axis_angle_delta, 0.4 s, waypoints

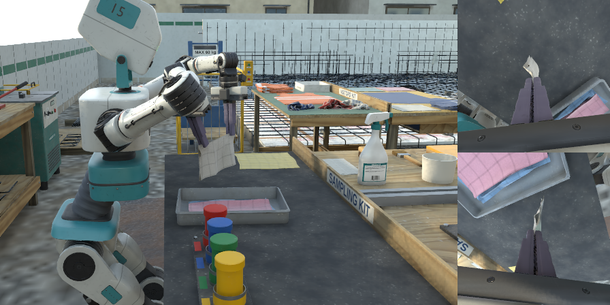R 321 -75 194, 34 28 -90, -76 64 -9, 2. L 436 92 192, 3 -8 -100, 80 -60 7, 2. Base. Camera 180 -1650 558, 14 96 -24, 99 -14 0

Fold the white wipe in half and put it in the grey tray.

right position: -0.6 -3.0 -0.1; rotation: -0.49 -0.08 -0.87 10.6; gripper: 0.0
left position: 2.0 -4.6 0.0; rotation: -0.22 -0.32 -0.92 8.9; gripper: 0.5
base: 0.0 0.0 0.0
